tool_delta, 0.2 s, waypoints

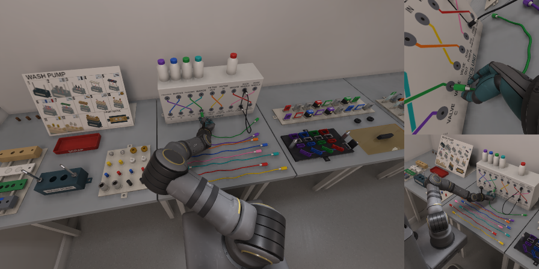R 8 626 615, -44 13 89, 81 48 33, 12, tips 12 22 104, 13 57 106, 6 36 62. Base. Head -10 51. Camera 675, 0 78 63, 100 0 0

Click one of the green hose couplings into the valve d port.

R499500501502502499501t500499500i501501501m500500500 B500500500
